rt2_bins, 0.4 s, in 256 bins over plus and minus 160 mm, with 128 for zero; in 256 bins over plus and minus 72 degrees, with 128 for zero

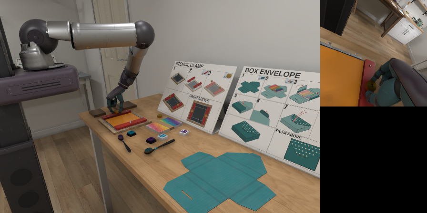R 367 214 39, 1 1 -100, -95 32 0, 12, tips 15 28 124, 15 66 125, 7 44 73, -10 40 65, -22 39 59. Base. Camera -23 -863 419, 50 80 -32, 83 -55 -8

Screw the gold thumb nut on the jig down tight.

0 128 128 128 128 128 99 255 131 147 117 132 111 117 128 128 126 128 128 125 129 129 126 128 128 128
